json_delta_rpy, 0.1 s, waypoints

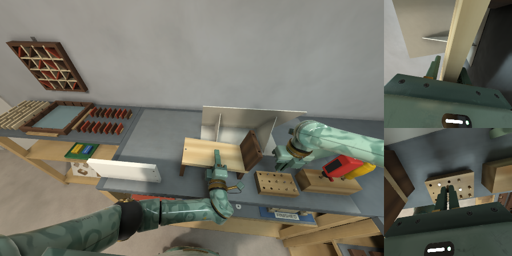R 435 -331 108, 0 0 -100, 1 -100 0, 6. L 474 -69 108, 100 3 1, 0 16 -99, 36. Base. Head 5 46. Camera 130 6 626, 70 6 -72, 8 -100 0

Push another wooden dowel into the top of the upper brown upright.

{"right": {"position": {"x": 6.4, "y": 9.0, "z": 47.0}, "rotation": {"roll": 0.2, "pitch": 0.3, "yaw": -1.6}, "grip": 0.00}, "left": {"position": {"x": 0.0, "y": -0.1, "z": 0.7}, "rotation": {"roll": -0.3, "pitch": -0.2, "yaw": 0.1}}, "base": {"forward": 0.0, "left": -0.1, "turn_left": 0.0}, "head": {"pan": -0.4, "tilt": 0.0}}
